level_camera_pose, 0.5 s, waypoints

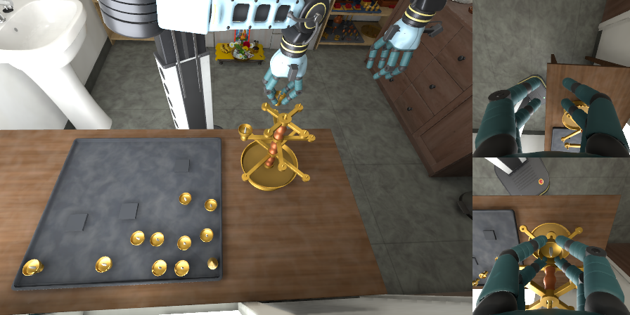R 141 417 463, 0 100 0, 100 0 5, 11, tips 19 -13 130, 19 14 130, -19 12 130, -19 -14 130. L 445 388 558, 0 100 0, 9 0 -100, 32, tips 19 24 131, 19 -24 131, -19 -24 131, -19 24 131. Base. Camera 686, 4 85 52, 100 -5 0
R535604366500600500600500505011t500500500i500500500m500500500r500500500 L611597390500600500509500400032t500500500i500500500m500500500r500500500 B500500500

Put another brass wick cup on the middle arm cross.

R535611366500600500600500504000t500506498i501489496m501489496r500511496 L611597389499600499508500400032i500499500r500501500
